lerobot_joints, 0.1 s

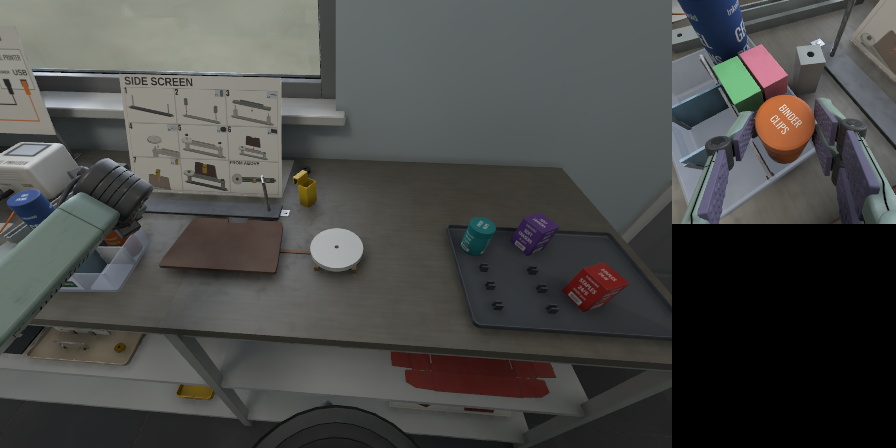R joints -98 91 81 111 131 81 -70, 668 460 92, 42 61 -67, 83 -56 0, 55. Torso joints 555. Base. Head 0 44. Camera 238 0 509, 72 0 -69, 0 -100 0
{"j1.pos": -97.7, "j2.pos": 90.8, "j3.pos": 81.1, "j4.pos": 111.3, "j5.pos": 130.8, "j6.pos": 80.8, "j7.pos": -70.3, "grip.pos": 46, "t1.pos": 555.1, "forward.pos": 0.0, "left.pos": 0.0, "turn_left.pos": 0.0, "pan.pos": 0.0, "tilt.pos": 43.9}

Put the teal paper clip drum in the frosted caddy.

{"j1.pos": -97.3, "j2.pos": 92.4, "j3.pos": 78.9, "j4.pos": 110.5, "j5.pos": 128.5, "j6.pos": 81.9, "j7.pos": -69.3, "grip.pos": 46, "t1.pos": 555.2, "forward.pos": -0.1, "left.pos": -0.2, "turn_left.pos": 0.0, "pan.pos": 0.1, "tilt.pos": 43.9}
